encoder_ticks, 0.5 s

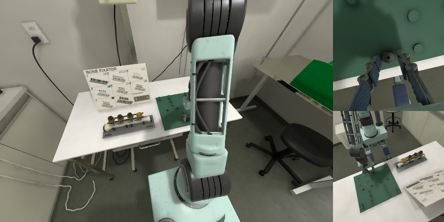R joints 6 28 -17 123 14 31 -34, 402 -149 805, 0 -1 -100, -1 -100 1, 38. Torso joints 289. Base. Camera -5 115 1421, 62 -16 -76, -26 -97 0
2121,2366,1851,3442,2213,2406,1663,38,289,0,0,2048

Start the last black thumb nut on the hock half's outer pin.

2132,2383,1863,3449,2225,2377,1652,38,289,0,0,2048
